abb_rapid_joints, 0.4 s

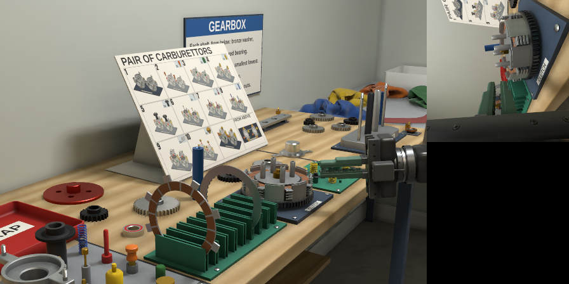R joints 75 62 115 118 83 -86, 376 -301 81, 97 -22 -10, -9 5 -99, 7. Torso joints 499. Base. Camera 713 662 394, -13 -96 -26, -99 13 1
MoveAbsJ [74.7,62.2,115.0,118.0,83.0,-86.2], vmax, fine, tool0;
g_MoveTo 7.4;
Set_torso [499.0];
Set_base [0.0,0.0,0.0];

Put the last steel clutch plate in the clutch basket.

MoveAbsJ [67.3,50.8,102.8,89.5,72.4,-50.8], vmax, fine, tool0;
g_MoveTo 20.1;
